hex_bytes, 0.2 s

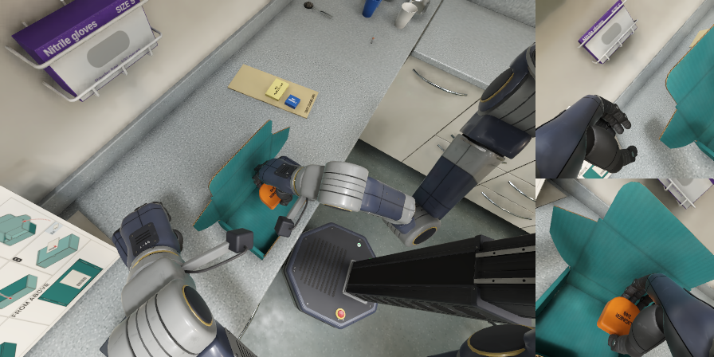R 44 544 203, 1 100 0, -74 0 67, 55, tips 15 12 124, 21 81 125, 4 82 125, -13 78 121, -27 78 109. L -150 441 87, -10 98 14, 58 17 -79, 27, tips 15 -26 124, 21 -68 125, 4 -68 125, -13 -69 122, -27 -71 109. Base. Camera 694, 6 91 40, 100 -6 0

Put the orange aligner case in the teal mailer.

9E376294A8137F675A95D800800800800800800800800800800800800800800800800800800800800800B7F800800800800800800800800800800800800800800800800800800
